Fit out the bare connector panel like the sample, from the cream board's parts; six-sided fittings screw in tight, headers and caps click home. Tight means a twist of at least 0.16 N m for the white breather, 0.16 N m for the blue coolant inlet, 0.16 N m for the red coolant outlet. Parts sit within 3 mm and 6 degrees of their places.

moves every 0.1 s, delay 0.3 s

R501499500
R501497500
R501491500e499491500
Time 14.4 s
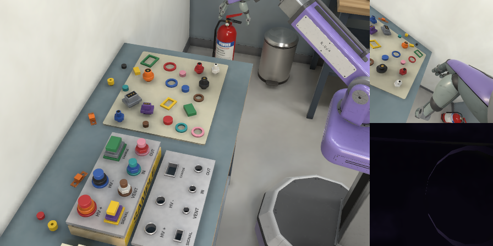C546 R549710598500600500407500537093t515490622i521603619m504605623r487605619l472601598e593671576

R500483500e500483500
R500476500e499477500
R501472500e500474501
R501474500e500475500
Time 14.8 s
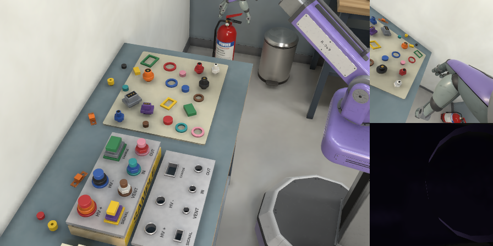C546 R549708597500600500407500537093t515490622i521603619m504605623r487605619l472601598e593670576

R501476500e500477500
R501478500e500478500
R501478500e500478500
R500479500e500479500
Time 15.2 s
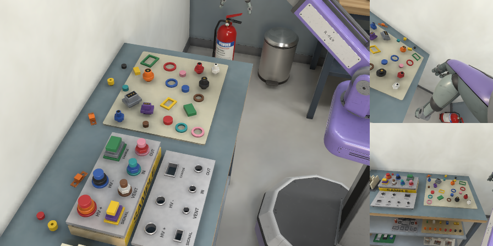C546 R549697597500600500407500537093t515490622i521603619m504605623r487605619l472601598e593659576

R500484500e501483500
R501492500
hold
hold
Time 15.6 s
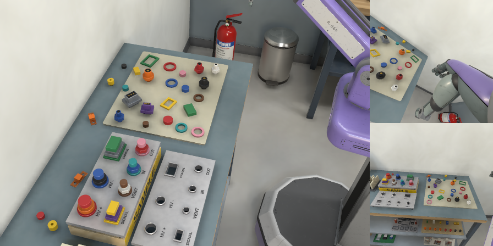C546 R549687597500600500407500537093t515490622i521603619m504605623r487605619l472601598e593649576

hold
hold
hold
Ri498500500m500487501r500495501l500499500
Ri496500500m500463495r500474502l501486506
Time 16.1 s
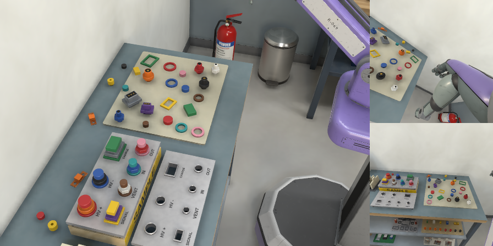C546 R549687597500600500407500537093t515490622i521603619m504605623r487605619l472601598e593648576

Ri495500500m501442477r501442487l504458504
Rm502449467r503437465l508440486
Rm502470471r504458462l508450469
Rm501489484r503483471l506473470
Rm501497493r501496490l503493485
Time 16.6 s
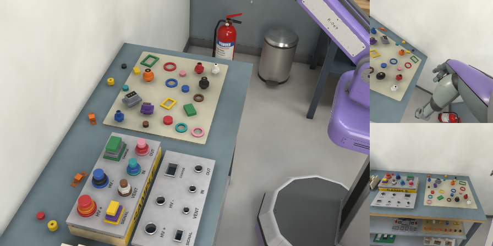C546 R549687597500600500407500537080t515490622i517603619m504567617r487575621l473584605e593648576

Rm500499497r500499497
R498501500t500503500i500497501r500499497l502499496
R493506500t500507500i499494502
R483514498500499499500t500510500i499492502
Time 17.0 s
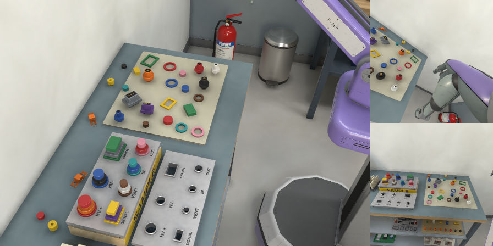C546 R549687597500600500407500537065t515490622i516603619m506537588r491532581l481533574e593648576

R471524497500498499500t500510500i500491502
R460533496499498499500t500509497i500491498r500500499
R453540495499498499500t500511490i500491494
R450544494499497499500t500510488i500491489
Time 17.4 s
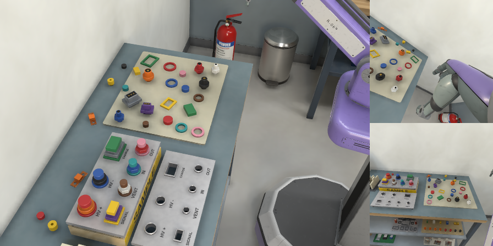C546 R546690597501600500407501537055t515497622i515598620m506536587r491531579l482532571e590651576

R449545494500497499500t501509488i501491486
R449546494500497499500t501508492i501490490
R450546494500498499500t501509494i501490495
R453546494500498499500t501510497i501490499
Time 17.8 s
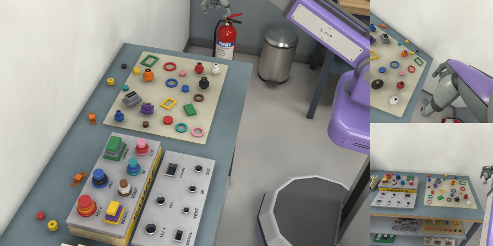C546 R527706595503600498406504533035t515511613i515585615m506536587r491531579l482532570e573662576

R458543495500498499500t501510498i501490499
R465538496499498499500t501511499i502490499
R474531497i501495499
R482523498t500505500i501496499
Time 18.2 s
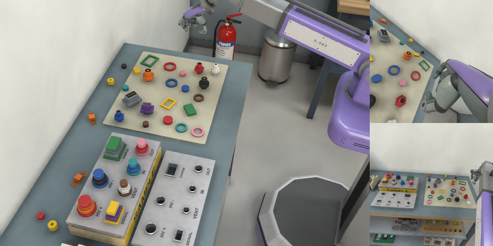C546 R507726592506600498405507530018t517522605i517573606m506536587r491531579l482532570e553677576

R491515499t500501498i501492496m500499499r500500498l500500499
R497509500t500494500i500499500m501500500r500500499l500500501
R500503500500499500500t500497500i500500501m500500501
Rt500502501m500501501
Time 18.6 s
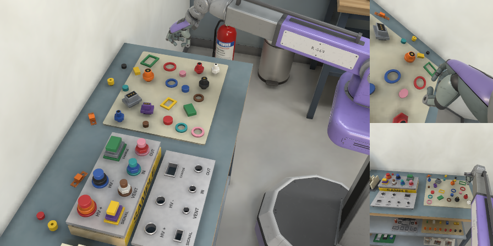C546 R495740591508600497404508528002t518533604i518564605m506536587r491531579l482532570e541689576

Rt501512495i502489494m500499498r500500498l501500498
Rt500501500i499500500m500500499r500501500l501501500
Rt500499501r500501500
Ri499506503m500501501r500500501
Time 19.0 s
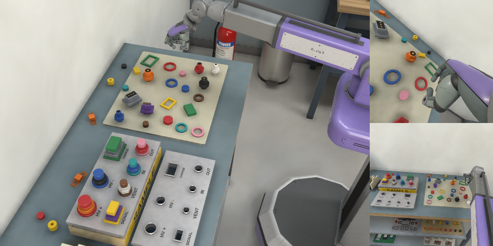C546 R493742591508600498404509527003t518531604i519562604m506536587r491531578l481532571e540691576

R502498500l500500501
hold
hold
hold
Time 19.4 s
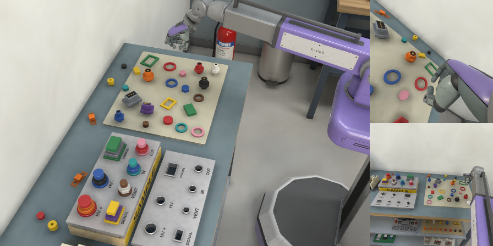C546 R494742591508600498404508527000t518534604i519561604m507536586r491532578l482532570e540691576

B503500500
B512500500
R500499501 B523500500
B527500500
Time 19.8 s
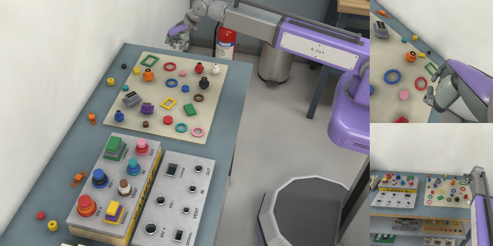C546 R494742591508600498404508527001t518533604i519561604m507537587r491532579l482532571e540691576

Rr500500499 B521500500
hold
hold
R504497499
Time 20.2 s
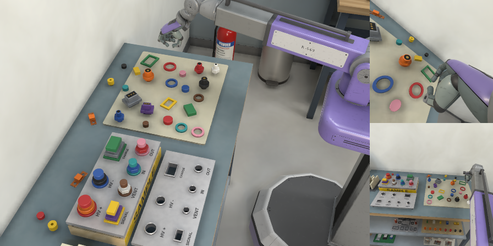C546 R485742594508600497404509527001t518533604i519561604m507537587r491532579l482532571e532691579

hold
hold
hold
hold
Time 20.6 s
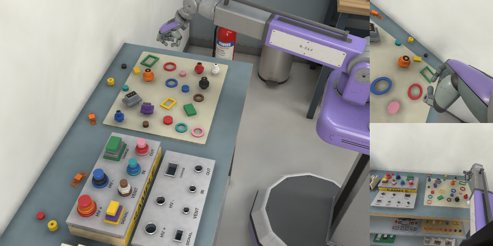C546 R485742594508600498404508527001t518533604i519561604m507537587r491532578l482532571e531691580

R503506500
R506515499
R510528498
R513537497
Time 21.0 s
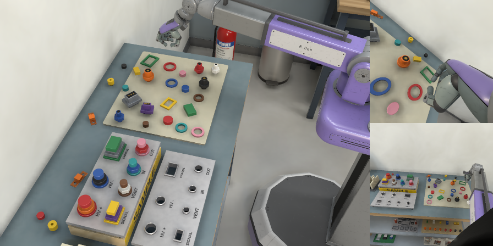C546 R484742594508600498404508527001t518533604i519561604m507537587r491532578l482532571e531691580

R512538498
R510533499501500501500
R507523499
R505514499
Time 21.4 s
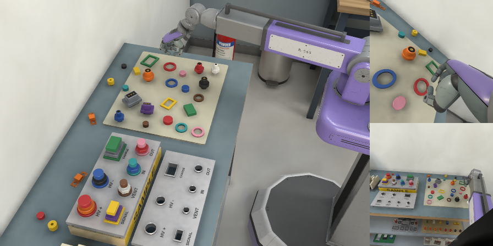C546 R488755593508600497404508527001t518533604i519561604m507537587r491532578l482532571e534700579

R503505500
R502501500
hold
hold
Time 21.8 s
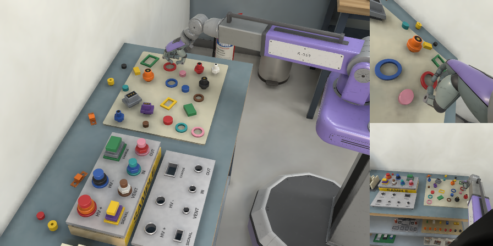C546 R490764593507600498404507527001t518533604i519561604m507537587r491532578l482532571e537709578

R501503500
R501507500
R501509500
R501508501t500502500i500498500
R501506501t499505500i500495499
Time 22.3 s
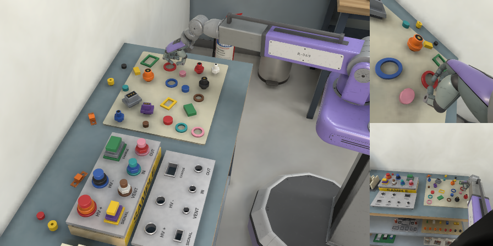C546 R491766593507600498404508527001t518533604i519561604m507537587r491532578l482532571e537711578

R501504500
R501502500t500504500i501495499
Ri501496499
Rt501500500i500499500
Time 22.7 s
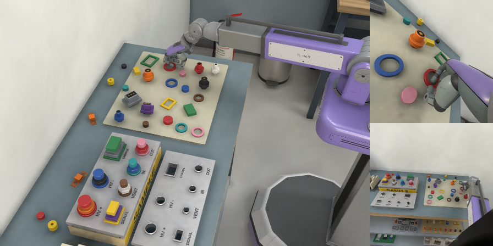C546 R491768593507600498404508527000t517536604i519558604m507537587r491532578l482532571e537713578

Rt500500498i500499499m500499499r500499498l501500499
Rt500501497i500498498m500498496r500499496l501499496
Rt500503498i501496498m500498496l502499496
Rt500502499i500498499m500498496r500499496l502499496
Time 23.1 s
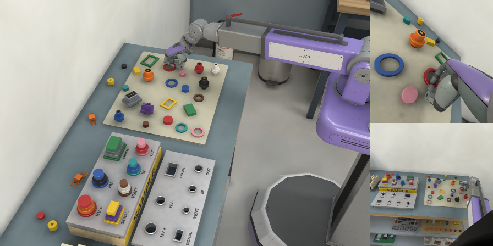C546 R491769593507600498404507527000t518538604i519555603m507536586r491531578l482532570e537714578

R501498500m500498496r500499496l501500497
R501496500m500499496r500499496
R501492500r500499496
R501487499
